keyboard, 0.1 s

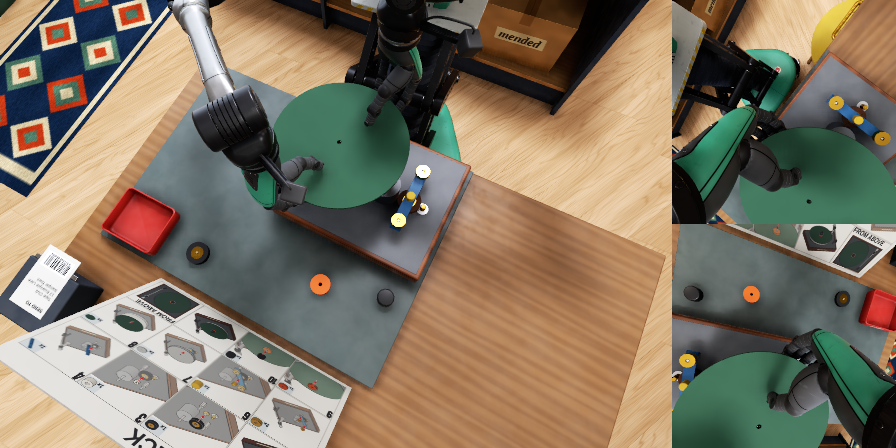R -85 573 256, 52 74 42, -58 67 -47, 50, tips 15 14 124, 21 79 126, 4 79 125, -12 80 122, -28 82 109. L 39 573 371, -47 74 -49, -50 -68 -54, 50, tips 15 -14 125, 21 -79 125, 4 -80 126, -12 -80 122, -28 -82 109. Base. Camera 1588, -6 95 30, 100 6 0

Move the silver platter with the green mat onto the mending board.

R> a17 w9 q2 x2 L> a22 w14 q2 x2
